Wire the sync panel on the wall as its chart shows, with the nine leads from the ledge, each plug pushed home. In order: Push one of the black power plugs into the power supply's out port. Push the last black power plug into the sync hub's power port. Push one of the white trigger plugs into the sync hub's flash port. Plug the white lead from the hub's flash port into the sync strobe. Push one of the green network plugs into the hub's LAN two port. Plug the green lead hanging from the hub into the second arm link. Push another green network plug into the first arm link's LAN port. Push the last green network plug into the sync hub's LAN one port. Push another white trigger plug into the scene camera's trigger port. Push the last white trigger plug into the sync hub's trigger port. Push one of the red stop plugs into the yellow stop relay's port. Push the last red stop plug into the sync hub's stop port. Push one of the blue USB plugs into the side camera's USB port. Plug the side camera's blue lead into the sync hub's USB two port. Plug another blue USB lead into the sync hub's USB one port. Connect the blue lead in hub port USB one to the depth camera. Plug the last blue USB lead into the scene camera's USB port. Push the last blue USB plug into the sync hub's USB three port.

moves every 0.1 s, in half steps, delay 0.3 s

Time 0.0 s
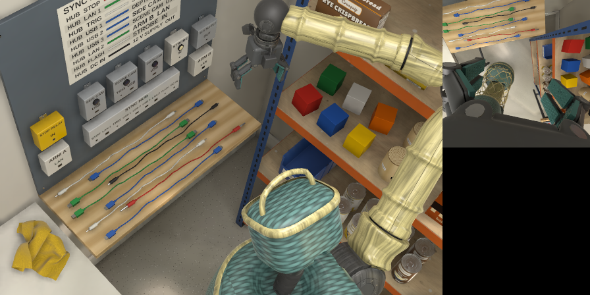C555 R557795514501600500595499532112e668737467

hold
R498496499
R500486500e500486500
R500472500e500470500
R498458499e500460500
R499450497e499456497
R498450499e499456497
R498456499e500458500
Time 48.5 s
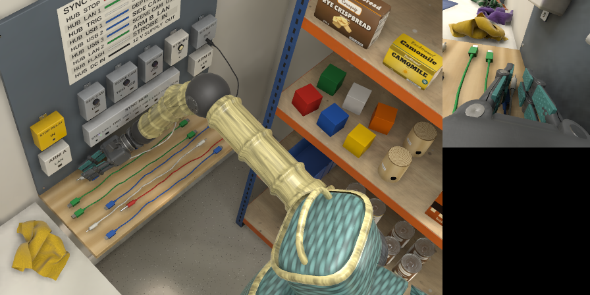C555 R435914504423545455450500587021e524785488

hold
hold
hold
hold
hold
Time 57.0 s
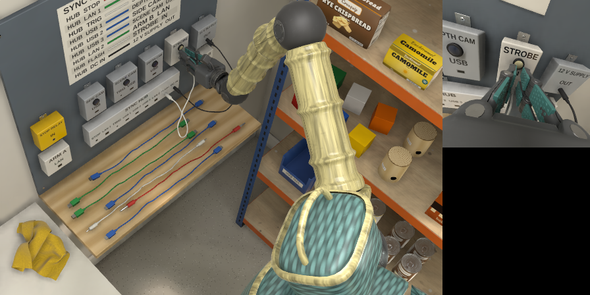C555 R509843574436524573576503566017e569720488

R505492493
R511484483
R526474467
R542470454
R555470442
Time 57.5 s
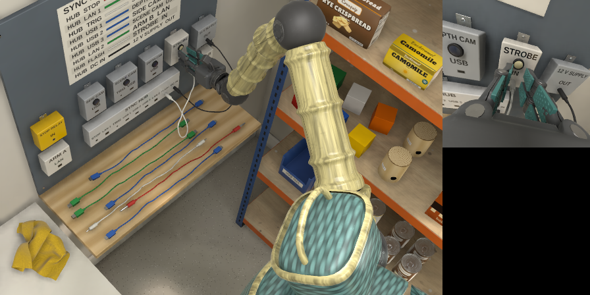C555 R510843573436523573576503565024e569720488

R563476437
R567478434
R569480433
R568478430
R565478433
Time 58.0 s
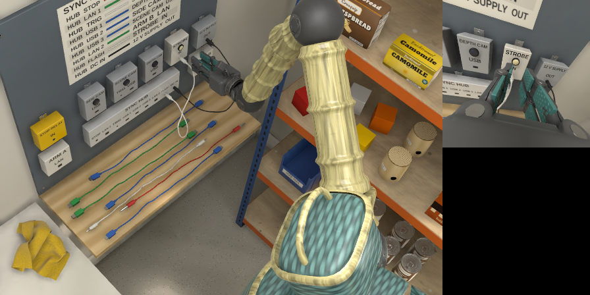C555 R520836562436523574576503565024e577710482

R553482448
R537490465
R518496481
hold
hold
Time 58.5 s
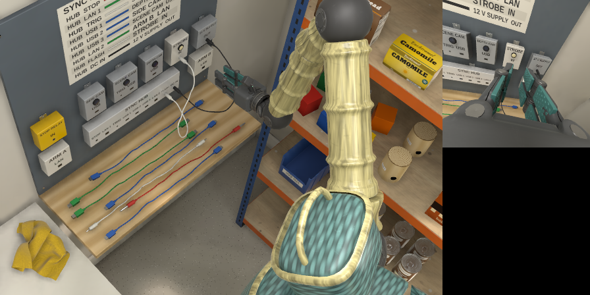C555 R540830544436523574576503565024e588700476

hold
hold
R504510495496504499500
R507526488495506496500
R511548477493512491500e458518507
R517568468490518487500e440526511
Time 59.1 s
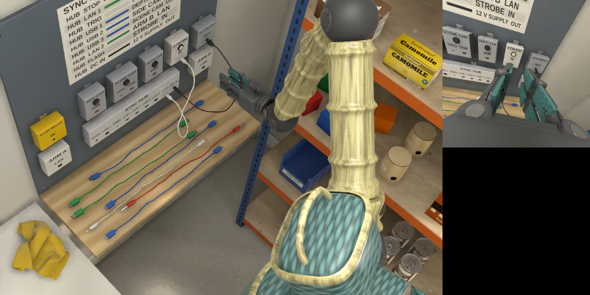C555 R542830541436523573576503565024e589700476

R515580461488524487500
R512588459488528487503
R506592464488530487500
R499594465486530486500
R489594468485532488500
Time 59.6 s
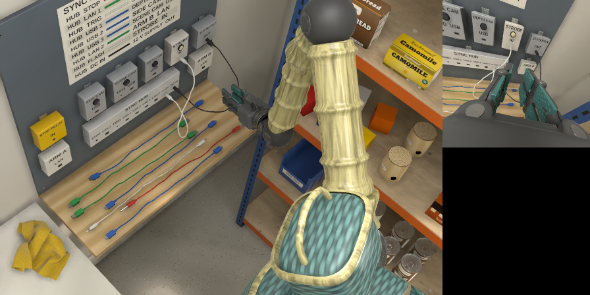C555 R546844535448533579584501554024e578705478

R481594471487534490500
R475594477488534493500
R467594481488534493500
R459590488487532495500
R453588494489532496500
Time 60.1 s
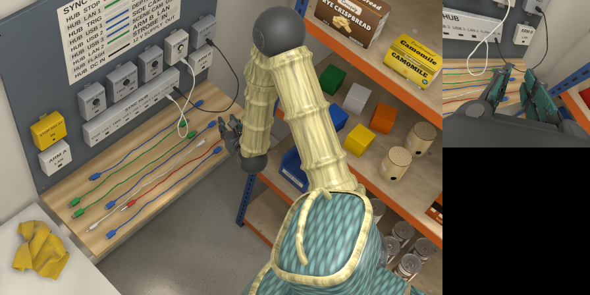C555 R545867527474546585595496531027e555722483

R447584505492534499500
R441578514494534500500
R436568527497530501500
R437556540500526504500e470564505
R444538555504520506500e485554511
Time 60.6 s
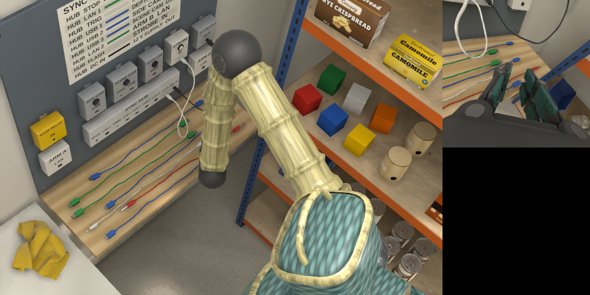C555 R533894524506556583600494498027e535743483

R454520568507514505500e495540513
R470504572504506506500e511520517
R486492570502500505500
R500488549502496505500
R504490527
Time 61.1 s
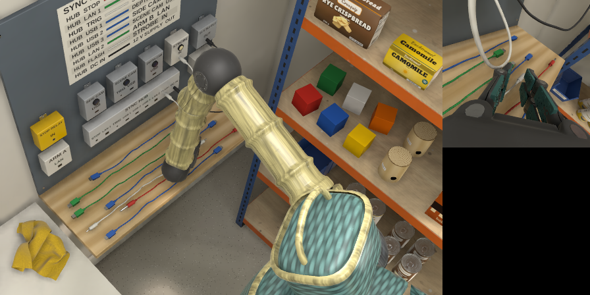C555 R519907535522555581597496476027e527758484

R504494512499498502500
hold
R500498500
hold
hold
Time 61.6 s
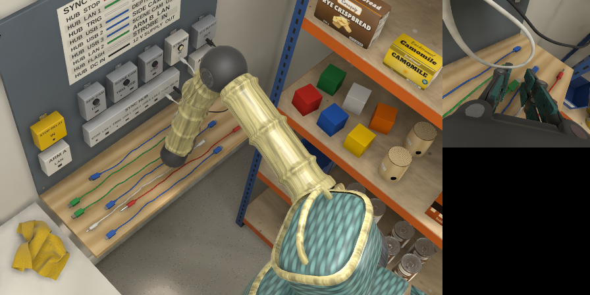C555 R516906548520555581597500475027e531758487

hold
R499502502501506498500
R499504502503512499500
R499506502505522498500
R499508502506530496500
R497510501506532496500
R497510501508534497500
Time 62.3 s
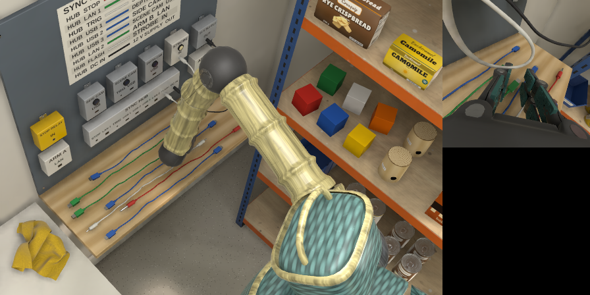C555 R516907549524554581596500472027e530760487

R499510502508534497500
R497510501506532496500
R499512502506528496500
R499514502503522497500
R499516502503512499500
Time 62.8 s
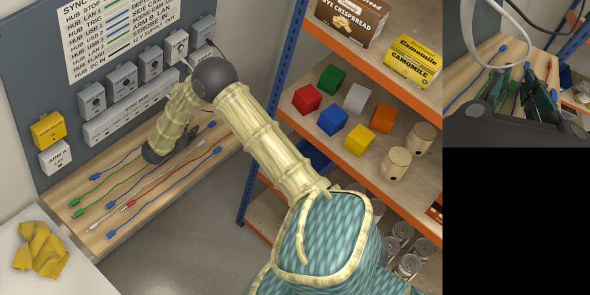C555 R516909549549548573583500445027e526770487

R502518501
R502516501
R502510501500500500500
hold
hold
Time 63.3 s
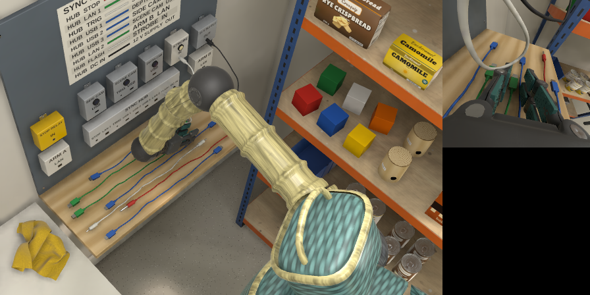C555 R516914550561545565573500432027e525779488

R500506500500500500473
hold
hold
hold
hold
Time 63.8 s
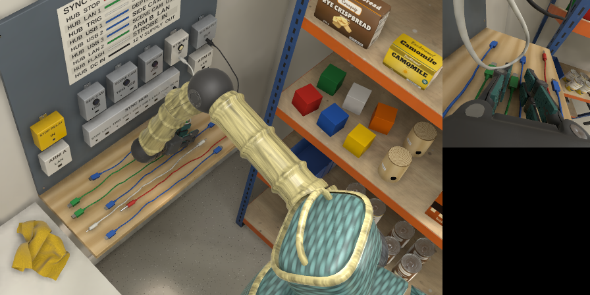C555 R516914550562545565573500431027e525780488

hold
R499498502
R497490501499496502500
R492480499499490502500
R486472497500482500500
R476474495500472500500
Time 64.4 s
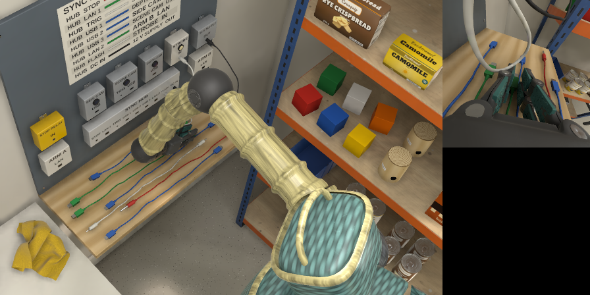C555 R516914550562544565573499431016e525780488

R469482492500464500500
R465486491502462501500
R467486491500462500500
R466484489500462500500
R464482488500462500500
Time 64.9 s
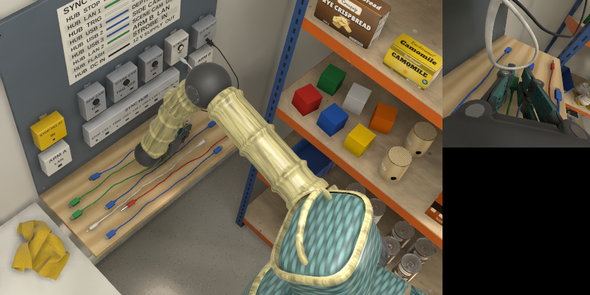C555 R511909549547545576585500448016e523771484

R463482485500462500500
R459478484500462500500
R460476482500462500500
R460472482499462502500
R457468479499462502500
